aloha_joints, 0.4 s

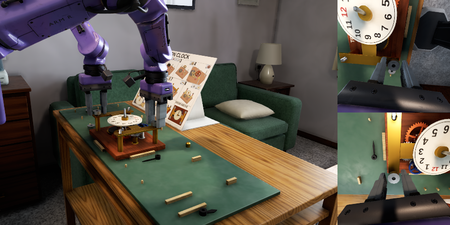R joints 119 23 48 94 97 73 -158, 520 -112 895, 0 0 -100, -20 98 0, 37. L joints 147 -1 29 118 -15 -40 143, 401 78 895, 0 0 -100, -100 8 0, 36. Torso joints 713. Base. Camera 109 -820 1179, 52 80 -30, 84 -54 3
[2.574, -0.025, 0.508, 2.066, -0.261, -0.700, 2.492, 0.38, 2.072, 0.405, 0.845, 1.641, 1.698, 1.274, -2.751, 0.39, 0.713, 0.000, 0.000, 0.000]

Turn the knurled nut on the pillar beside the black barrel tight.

[2.574, -0.025, 0.508, 2.065, -0.261, -0.700, 2.492, 0.00, 2.072, 0.405, 0.845, 1.640, 1.698, 1.274, -2.752, 0.00, 0.713, 0.000, 0.000, 0.000]
